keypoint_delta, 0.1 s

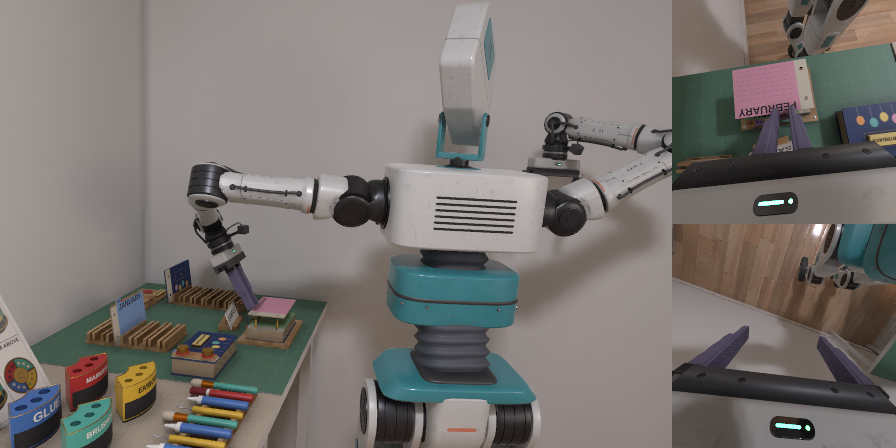R 601 186 1358, 0 100 0, -100 0 -7, 128. L -207 471 1312, 50 87 -7, -14 0 -99, 18. Base. Camera 561, 1 17 98, 100 -6 0

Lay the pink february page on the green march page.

L500506501502501517497501481
